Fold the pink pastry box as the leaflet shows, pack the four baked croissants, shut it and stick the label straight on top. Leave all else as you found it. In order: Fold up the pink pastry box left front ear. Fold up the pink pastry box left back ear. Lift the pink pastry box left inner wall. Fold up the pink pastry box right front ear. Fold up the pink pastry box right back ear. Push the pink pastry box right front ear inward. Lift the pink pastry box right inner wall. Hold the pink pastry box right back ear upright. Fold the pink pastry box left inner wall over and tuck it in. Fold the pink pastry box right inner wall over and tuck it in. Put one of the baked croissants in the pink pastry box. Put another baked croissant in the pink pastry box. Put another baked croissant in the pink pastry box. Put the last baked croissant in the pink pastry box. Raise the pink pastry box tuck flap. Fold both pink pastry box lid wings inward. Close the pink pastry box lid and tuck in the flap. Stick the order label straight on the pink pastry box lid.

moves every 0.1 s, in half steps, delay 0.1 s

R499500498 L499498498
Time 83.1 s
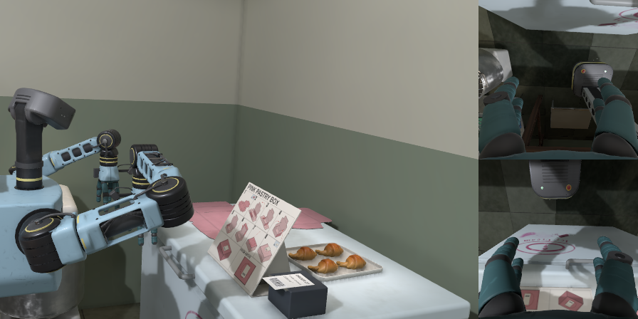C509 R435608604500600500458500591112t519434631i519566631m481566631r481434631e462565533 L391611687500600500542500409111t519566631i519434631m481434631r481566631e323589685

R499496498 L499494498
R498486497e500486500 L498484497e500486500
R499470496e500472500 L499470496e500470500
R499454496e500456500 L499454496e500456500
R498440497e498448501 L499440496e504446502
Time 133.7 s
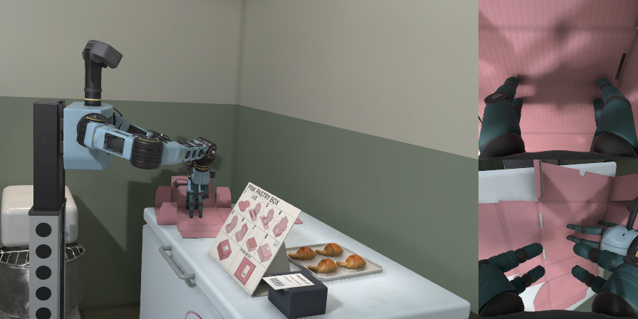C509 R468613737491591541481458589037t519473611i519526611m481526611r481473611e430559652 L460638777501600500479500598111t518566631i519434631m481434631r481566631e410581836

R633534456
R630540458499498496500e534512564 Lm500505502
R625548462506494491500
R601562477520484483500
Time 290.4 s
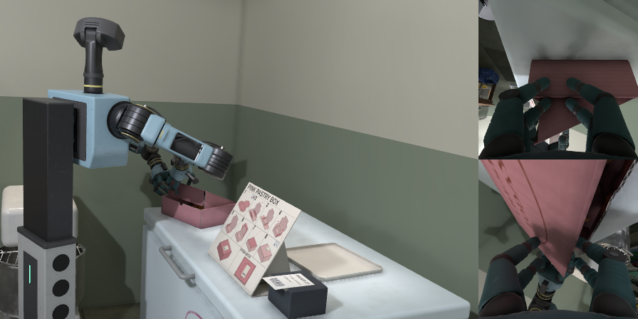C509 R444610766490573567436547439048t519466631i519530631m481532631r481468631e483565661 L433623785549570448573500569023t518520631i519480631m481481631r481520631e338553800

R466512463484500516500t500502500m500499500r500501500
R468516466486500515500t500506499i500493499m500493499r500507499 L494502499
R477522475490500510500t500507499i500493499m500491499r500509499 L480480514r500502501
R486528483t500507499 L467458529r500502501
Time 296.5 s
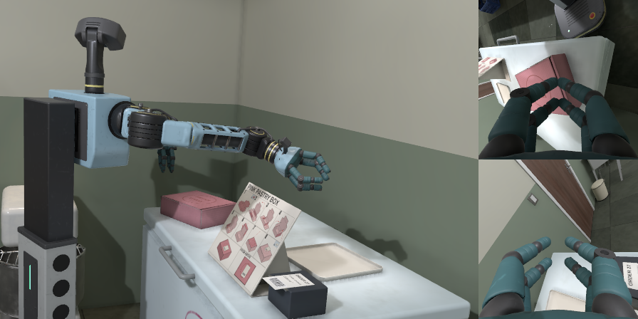C509 R556558585584530454447566446019t519482631i519518631m481518631r481482631e439532581 L428599795519582446472557577000t518506631i519493631m481495631r481508631e347536802

R459570367512494496500
R428590399530484515500
R407596439544476530500
R399592472550472538500 Li500503498
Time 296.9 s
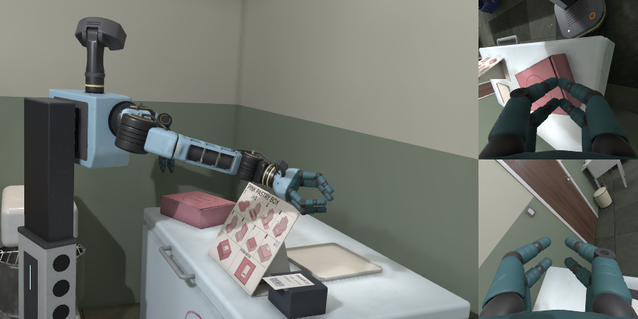C509 R552568562586526456452570447019t519482631i519518631m481518631r481482631e431534580 L428599795519582446472557577000t518506631i519493631m481495631r481508630e347536802

R398586492553468543500
R400584501554468545500
R402584501554468545500 Lt500499499m500503498
R402586501553468546500
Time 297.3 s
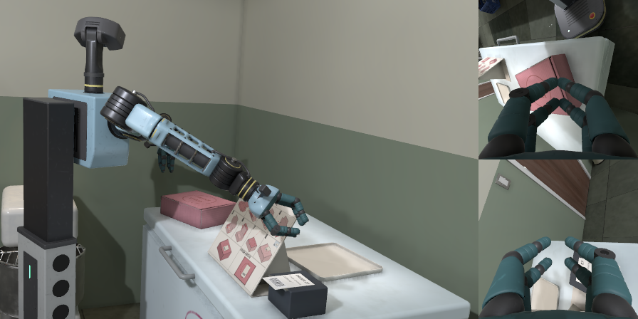C509 R536584559582554482444572458019t519482631i519518631m481518631r481482631e426516582 L428599795519582446472557577000t518506631i519493630m481495631r481508630e347536802

R401590499554468548500
R403586498550470545500 Lt500498499
R426562499537478535500
hold
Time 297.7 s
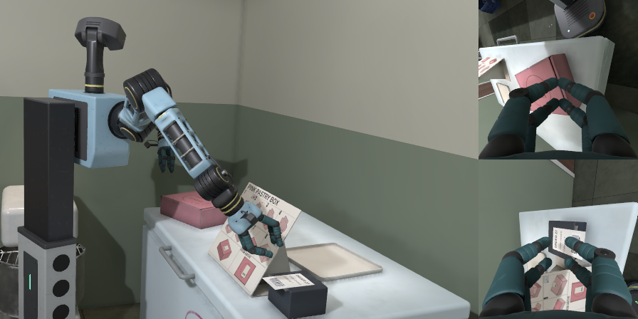C509 R521599560567573514433568468019t519482631i519518631m481518631r481482631e439508587 L428599795519582446472557577000t518506630i519493630m481495630r481508630e347536802

hold
R494502502
hold
Li500504499
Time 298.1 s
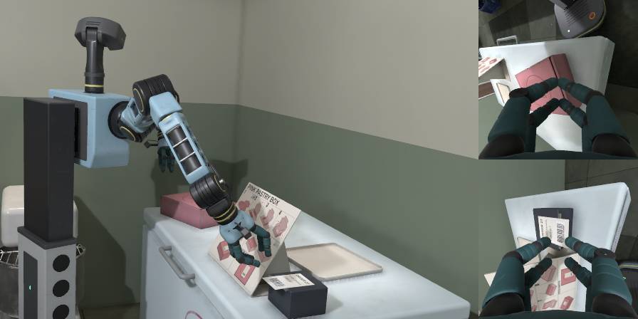C509 R515603560560576525429564471019t519482631i519518631m481518631r481482631e443510587 L428599795519582446472557577000t518506630i519493630m481495630r481508630e347536802

hold
R497500500
R496500501 L496500501
hold
